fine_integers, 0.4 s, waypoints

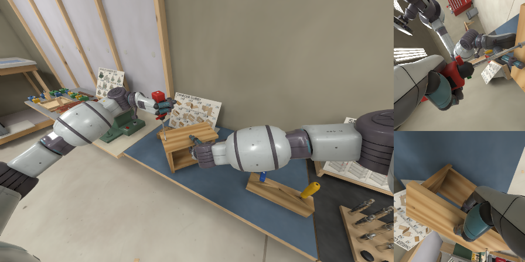R 720 228 968, 74 67 1, 1 0 -100, 11, tips 21 41 152, 28 72 154, 6 72 154. L 708 299 1182, 70 -71 -6, 70 70 -11, 0, tips 13 -56 140, 27 -38 131, 8 -44 97. Base. Head 18 37. Camera 203 27 1448, 76 25 -60, 31 -95 0
71996,22831,96752,-14663,6429,-6665,1137,2105,4051,15240,2779,7210,15407,555,7247,15374,70837,29884,118181,5547,15776,-6916,0,1313,-5632,14048,2736,-3801,13084,803,-4379,9734,0,0,0,3177,6448

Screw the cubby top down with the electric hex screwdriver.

71944,22839,96834,-14647,6388,-6707,0,1827,7649,13642,2880,4807,14408,650,5940,14772,70784,29911,117317,5575,15841,-6894,0,1744,-7491,13275,2675,-3460,12782,852,-3852,9263,17,5,0,3173,6451
